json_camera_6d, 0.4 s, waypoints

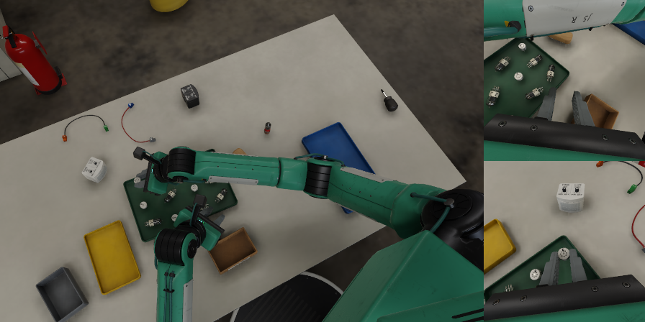R -300 58 1068, -70 24 67, 7 -91 40, 18. L -72 145 970, 33 -18 92, 83 53 -20, 28. Camera 1067, 3 -39 -92
{"right": {"position": [-0.300, 0.058, 1.068], "rotation": [-0.710, -0.328, -0.623, 0.071, -0.914, 0.400], "gripper": 0.018}, "left": {"position": [-0.072, 0.145, 0.970], "rotation": [0.450, -0.831, -0.326, 0.828, 0.526, -0.196], "gripper": 0.028}}

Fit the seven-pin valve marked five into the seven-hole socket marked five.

{"right": {"position": [-0.189, -0.025, 1.022], "rotation": [-0.579, -0.234, -0.781, -0.260, -0.855, 0.449], "gripper": 0.000}, "left": {"position": [-0.060, 0.088, 1.015], "rotation": [0.450, -0.831, -0.326, 0.828, 0.525, -0.196], "gripper": 0.028}}
